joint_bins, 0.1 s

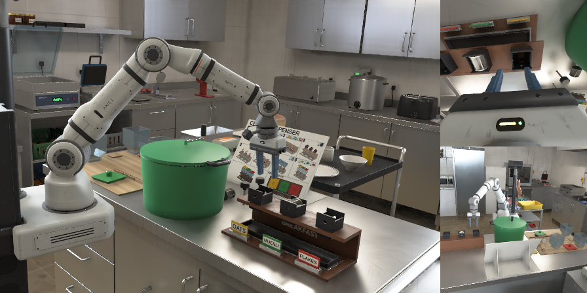R joints 33 34 83 2 58 -41, 586 -328 215, 9 -2 -100, -13 99 -4, 47. Torso joints 589. Base. Camera -387 -1312 641, 60 76 -25, 79 -61 5

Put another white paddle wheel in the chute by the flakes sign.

120 116 143 129 121 137 125 128 128 128 128
